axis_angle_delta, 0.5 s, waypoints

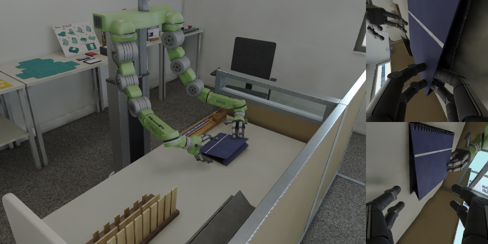R 621 -131 85, 38 80 -47, -16 56 81, 99, tips 18 -59 147, 18 56 147, -18 56 147, -18 -56 147. L 647 112 53, 46 -82 -34, 11 43 -90, 0, tips 19 5 145, 18 -8 146, -18 -6 145, -18 6 146. Base. Camera 1270 -1231 939, -53 70 -48, 78 62 4

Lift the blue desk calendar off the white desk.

right position: -1.9 -5.7 3.2; rotation: 0.35 0.34 -0.87 18.4; gripper: 12.6; thumb: 0.0 -1.5 0.0; index: 0.0 1.8 -0.1; middle: 0.0 1.8 -0.1; ring: 0.0 -1.8 -0.1
left position: 0.0 0.0 2.6; rotation: -0.88 -0.38 -0.29 8.9; thumb: 0.0 -2.2 -1.4; index: 0.0 3.7 -2.6; middle: 0.0 3.3 -2.3; ring: 0.0 -3.9 -2.9
base: 0.0 0.0 0.0
